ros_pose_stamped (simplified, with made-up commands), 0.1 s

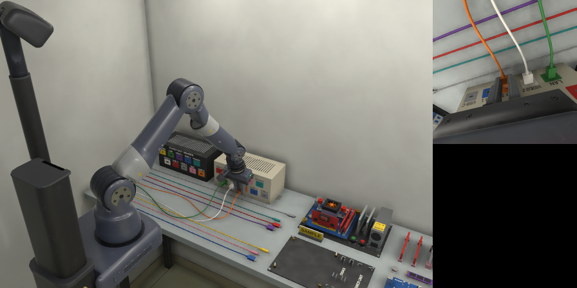R 571 -170 848, 26 0 -97, 1 100 0, 15. Base. Camera -652 -841 1825, 74 47 -48, 54 -84 -1
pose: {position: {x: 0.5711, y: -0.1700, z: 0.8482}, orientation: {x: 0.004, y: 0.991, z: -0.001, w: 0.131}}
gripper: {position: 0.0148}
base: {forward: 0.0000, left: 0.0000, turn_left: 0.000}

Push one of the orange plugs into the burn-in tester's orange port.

pose: {position: {x: 0.5767, y: -0.1702, z: 0.8479}, orientation: {x: 0.004, y: 0.991, z: -0.001, w: 0.131}}
gripper: {position: 0.0000}
base: {forward: 0.0001, left: 0.0000, turn_left: 0.000}
